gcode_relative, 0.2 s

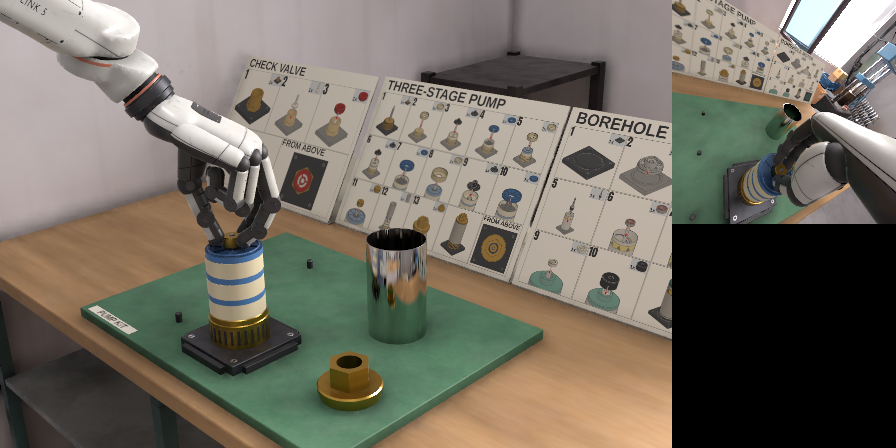R 564 134 187, 0 0 -100, 74 -67 0, 14, tips 19 49 176, 34 84 178, 9 86 178, -14 61 79, -31 59 72. Base. Camera -61 -712 594, 65 67 -36, 71 -71 -4

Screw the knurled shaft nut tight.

G91 G1 X0.0 Y0.0 Z0.0 A0.0 B0.0 C0.0 S0.6
